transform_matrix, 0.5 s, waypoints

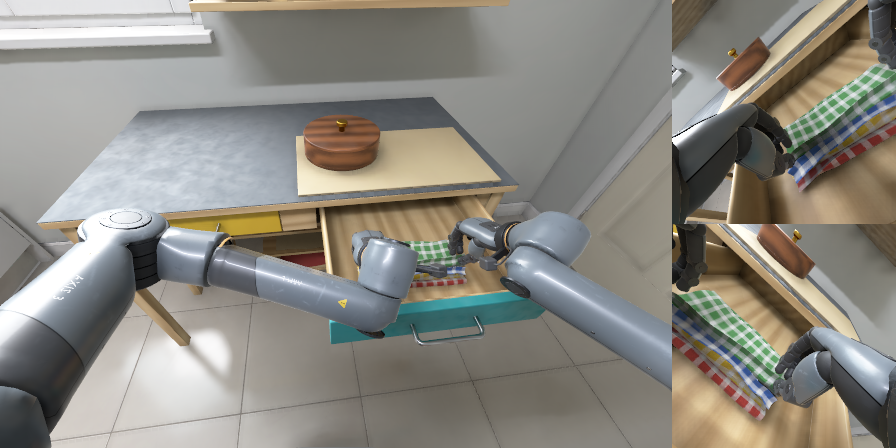R 525 -284 726, 11 2 -99, 96 24 11, 8, tips 17 34 122, 25 58 124, 6 58 124, -13 40 62. L 494 -78 726, 13 1 -99, -99 -11 -13, 8, tips 18 -37 122, 25 -62 124, 6 -60 124, -13 -41 63. Base. Head 0 45. Camera 131 0 1219, 71 0 -71, 0 -100 0
right matrix: -0.242 0.964 0.111 0.525 0.970 0.240 0.024 -0.284 -0.004 0.114 -0.993 0.726; gripper: 0.008; thumb: 0.017 0.034 0.122; index: 0.025 0.058 0.124; middle: 0.006 0.058 0.124; ring: -0.013 0.040 0.062
left matrix: 0.107 -0.986 0.129 0.494 -0.994 -0.106 0.014 -0.078 0.000 -0.130 -0.992 0.726; gripper: 0.008; thumb: 0.018 -0.037 0.122; index: 0.025 -0.062 0.124; middle: 0.006 -0.060 0.124; ring: -0.013 -0.041 0.063
base: 0.000 0.000 0.000
head: -0.002 0.785

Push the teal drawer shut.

right matrix: -0.242 0.963 0.118 0.515 0.970 0.239 0.033 -0.284 0.003 0.122 -0.992 0.728; gripper: 0.023; thumb: 0.017 0.027 0.124; index: 0.026 0.067 0.124; middle: 0.006 0.066 0.124; ring: -0.013 0.041 0.066
left matrix: 0.109 -0.984 0.142 0.484 -0.994 -0.108 0.016 -0.079 0.000 -0.143 -0.990 0.727; gripper: 0.023; thumb: 0.017 -0.027 0.124; index: 0.026 -0.068 0.124; middle: 0.006 -0.067 0.125; ring: -0.013 -0.040 0.067
head: 0.000 0.785
